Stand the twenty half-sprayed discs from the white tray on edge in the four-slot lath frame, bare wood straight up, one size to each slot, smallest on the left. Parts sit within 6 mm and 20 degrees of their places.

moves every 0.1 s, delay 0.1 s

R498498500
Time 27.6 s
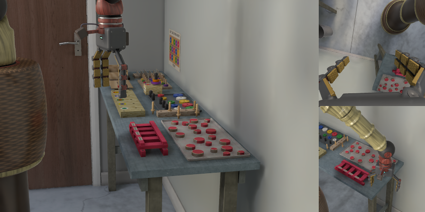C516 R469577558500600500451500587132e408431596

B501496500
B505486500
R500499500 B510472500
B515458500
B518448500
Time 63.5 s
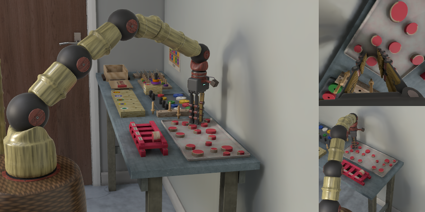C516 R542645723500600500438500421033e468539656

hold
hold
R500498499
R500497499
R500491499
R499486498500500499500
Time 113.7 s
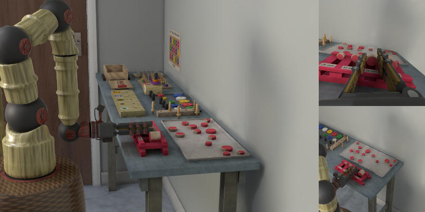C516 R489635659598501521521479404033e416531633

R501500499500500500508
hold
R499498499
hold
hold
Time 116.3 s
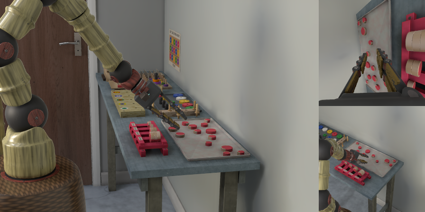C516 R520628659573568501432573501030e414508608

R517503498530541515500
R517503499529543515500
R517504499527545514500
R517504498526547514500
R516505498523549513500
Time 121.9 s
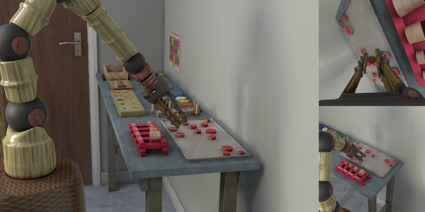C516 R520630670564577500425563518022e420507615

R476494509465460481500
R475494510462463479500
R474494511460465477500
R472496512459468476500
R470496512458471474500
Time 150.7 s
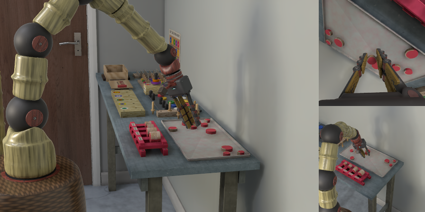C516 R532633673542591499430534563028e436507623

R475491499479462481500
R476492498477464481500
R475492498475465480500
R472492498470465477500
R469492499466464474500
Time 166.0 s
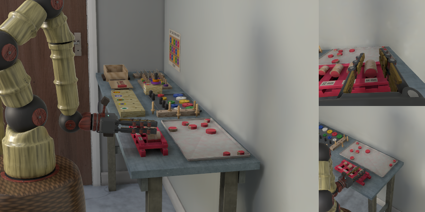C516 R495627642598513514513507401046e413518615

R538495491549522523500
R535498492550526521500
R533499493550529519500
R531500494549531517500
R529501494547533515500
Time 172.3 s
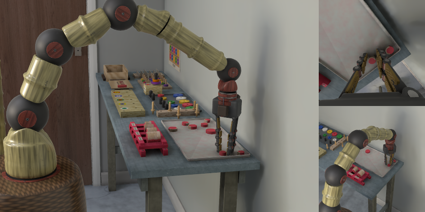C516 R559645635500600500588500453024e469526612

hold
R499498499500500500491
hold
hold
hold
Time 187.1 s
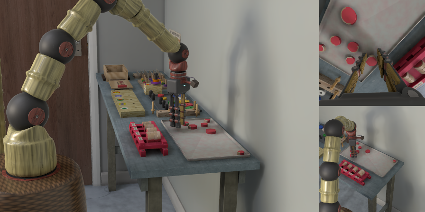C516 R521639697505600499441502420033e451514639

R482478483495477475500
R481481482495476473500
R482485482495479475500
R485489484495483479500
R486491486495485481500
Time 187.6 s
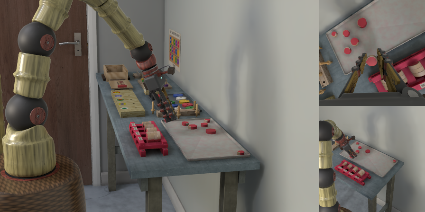C516 R512630689545589502478513403033e430501628

R486491487495487482500
R486491486496488481500
R485491484496488480500
R484491482495487478500
R481490478494487474500
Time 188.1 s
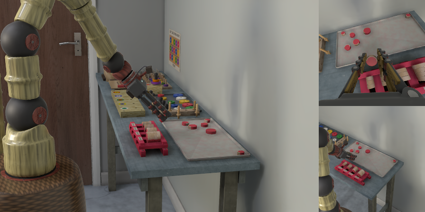C516 R505627682571570509504508400033e417500620

R477490475494488471500
R473490472494489469500
R472491470493491468500
R471494468494494469500e503526530
R471497468495497472500e506530543
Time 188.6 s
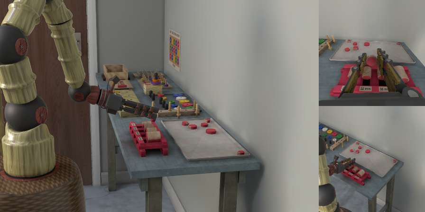C516 R492623669594528519523489403033e409506616

R475505472497499477500
R482511478498500483500
R491514486
R497513493499501497500
R500508497500501499500
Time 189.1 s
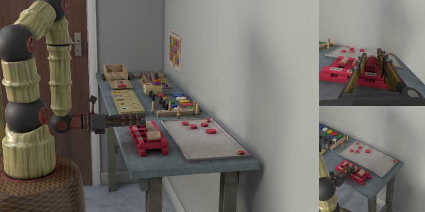C516 R482627658598501522521479405033e412522635

hold
hold
hold
R501503498502500501500
R503508498504500501500
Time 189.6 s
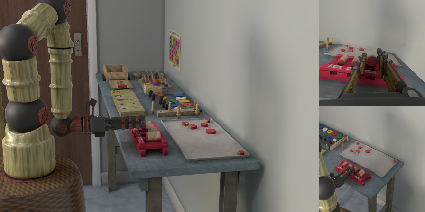C516 R483629658598500521521479404033e413525638

R503511498
R502511499
R500509499
R500506499
R501502499
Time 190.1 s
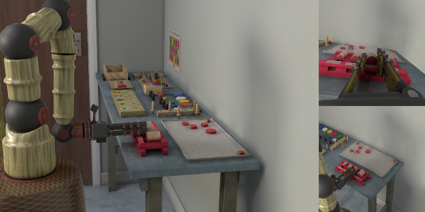C516 R484635658598500521521482404033e416530642

R502500499500500500510
R501499499500500500508
hold
hold
hold
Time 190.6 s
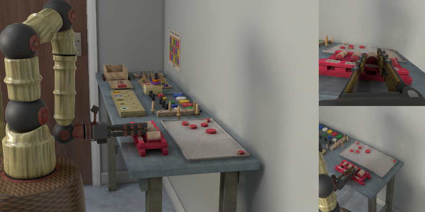C516 R484636658598500521521482404033e416531643

hold
hold
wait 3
R500493499e497493493
R500486498501500501500
R505477496507501503500
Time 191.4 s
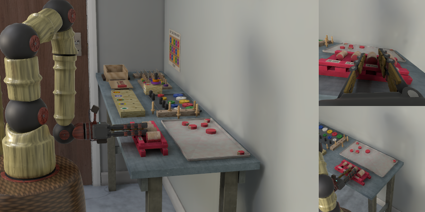C516 R484635658598500521521482404041e416530642

R512473494515503507500
R526474492530507513500
R536480489543510519489
R541487487549514522500
R540492486550517522500
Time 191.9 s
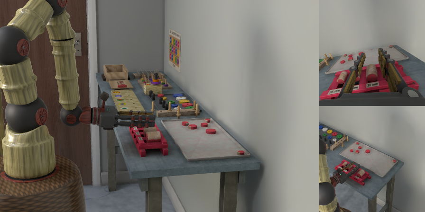C516 R494624655598511515512522403041e414516622

R539495487550520521500
R539498487550523521500
R539500488549526520500
R538501488548529519500
R537502489546532518500
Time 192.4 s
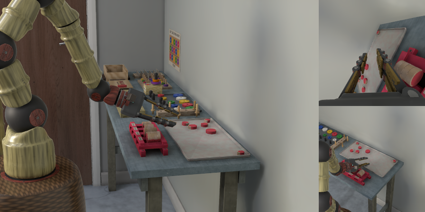C516 R514623649592540501464584459030e410509606

R536503488544535517500
R534503489541536516500
R533504489539537514500
R531504490535538513500
R530505490532538512500
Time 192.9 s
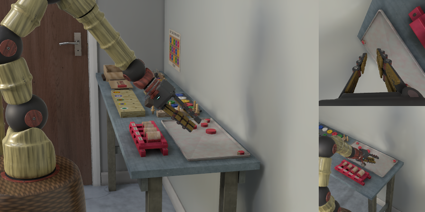C516 R533625644573568491446565552030e419506608

R529505490529539511500
R528506489528541511500
R528506490527543512500
R530507490526546512500
R531508490524549512500
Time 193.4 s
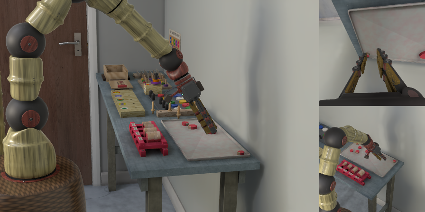C516 R548628639548587488495517598030e438506612

R531509490522551512500
R530509490519552513500
R529510490517551513500
R527511490514548512500
R524511491510543511500
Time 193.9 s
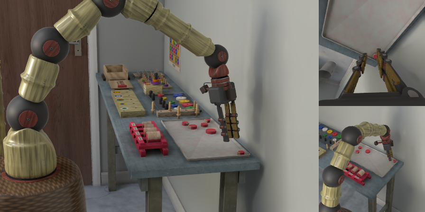C516 R565634635516598492575493566030e463518613

R517511493507533509500
R511510496504522506500
R505505498502512503500
hold
hold
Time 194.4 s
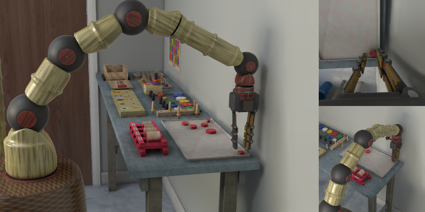C516 R573640632499600500598501518030e478530611

hold
R499499500
hold
hold
R498499501
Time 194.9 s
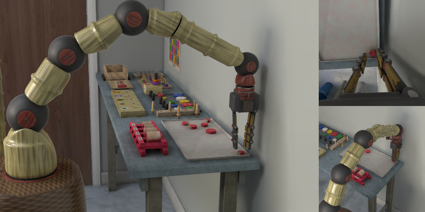C516 R573640632499600500598501518030e478530611

hold
hold
hold
R498497501500492499500
R497497501500482499500
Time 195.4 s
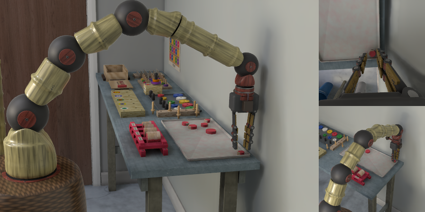C516 R573640632499600500598501518030e478530611

R495497502500470500500
R494497503500463500500
R494498504500459500500
R494498503500459500500
R495499502500466500500
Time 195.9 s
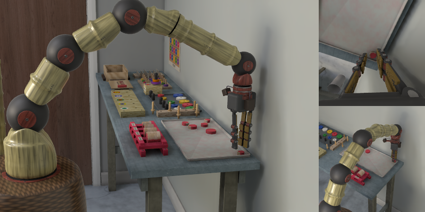C516 R571639633500600500577500564030e477528611

R496499502500475500500
R497499501500487500500
R498498501500495500500
R499498500
hold
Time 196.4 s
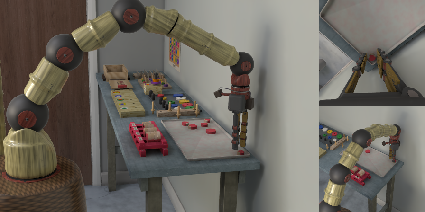C516 R570640634500600500547500588030e476528612

hold
hold
R499497500
hold
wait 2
R498503500
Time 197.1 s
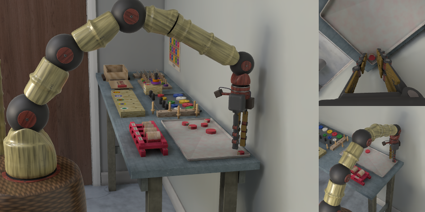C516 R570639634500600500548500588030e476528612

R498508500
R498512500
R499512500500500500492
R499508500
hold
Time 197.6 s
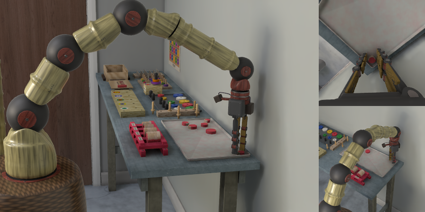C516 R570645634500600500548500588030e477529612

hold
hold
hold
R499498500500500500494
hold
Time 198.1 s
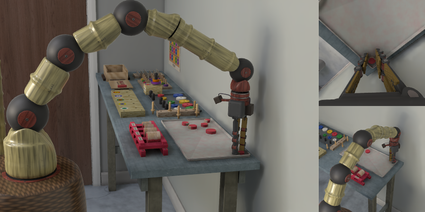C516 R570645634500600500548500588023e477530612

hold
R499498500500500500492
hold
hold
R499492500
R497486500499499499500
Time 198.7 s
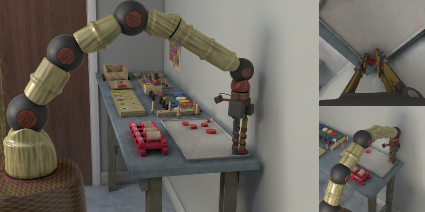C516 R570645634500600500548500588022e478530612

R491482504498490496500
R483483509495478493500
R473483515491463489500
R465484520487453486500
R461485522484447485500
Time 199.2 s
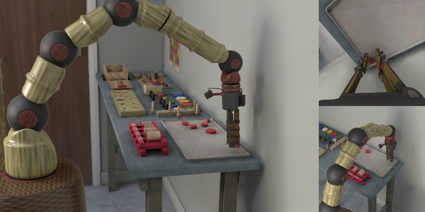C516 R565638637510599495521503598022e467521614

R460486522481447486500
R461489522479448487500
R461490521477450487500
R462491520475452487500
R463491519474455487500e463491501
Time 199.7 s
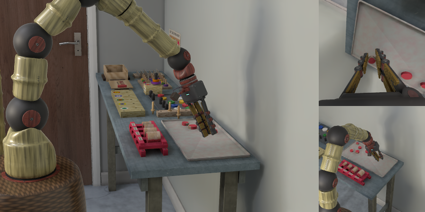C516 R545632648544589487441540570022e440508616

R463492519473457487500
R463493520471458486500
R461494520468459484500
R459493522465459483500
R457493523462461481500
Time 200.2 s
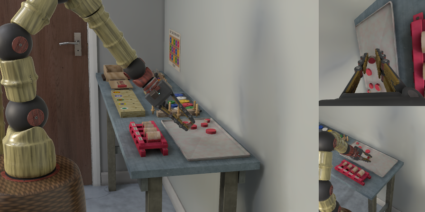C516 R525629659573568492431572486022e421506615

R456494524460463480500
R455495525458466478500
R454496526457469477500
R452497527456473476500
R451499527455478475500
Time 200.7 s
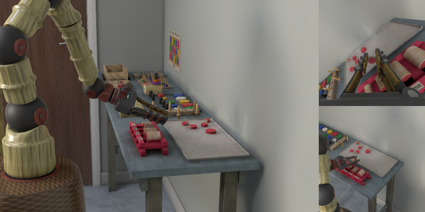C516 R502627672593537508489546412022e413511620

R454500526458483476500
R459504523463488479500
R469508517472493485500
R479510510481496490500
R491507504491499495500
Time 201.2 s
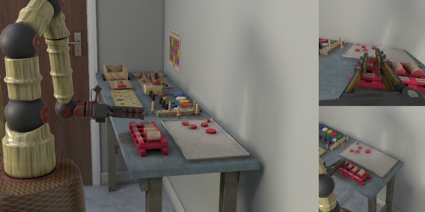C516 R480629685597511520522477405022e407521642

R498502500497500498500
hold
hold
hold
R499499499500500500500
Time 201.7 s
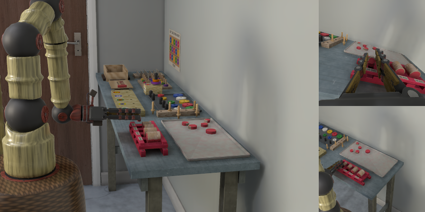C516 R477631686598508520522469408022e406524647

hold
R500499498
hold
hold
hold
R501502498
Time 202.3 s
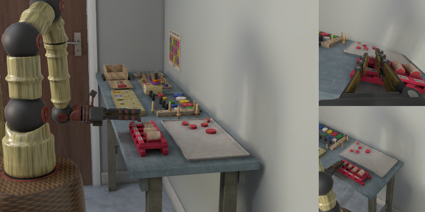C516 R477631686598508520522468408022e406524647

R502506498
R502509499
R501508499
R500506499
R501503499
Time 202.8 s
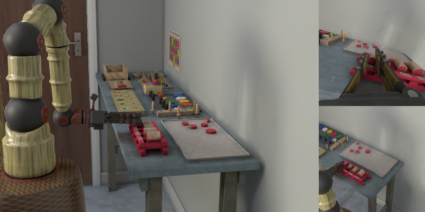C516 R478635686598508520522468408022e407527650

R501501499
R502500499501500500510
R501499499500500500508
hold
hold
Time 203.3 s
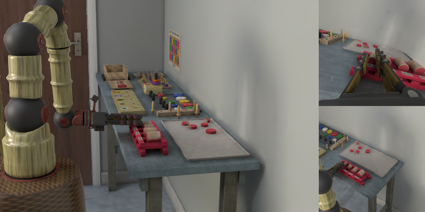C516 R479636686598508520522468408022e408528651

hold
hold
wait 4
R500498498
hold
hold
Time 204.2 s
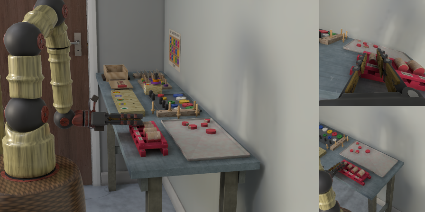C516 R479636686598508520522468408030e408528651

hold
R499492499
R501486499502500501500
R507479502509500505500
R516477504517501510500
R527480508530504517500
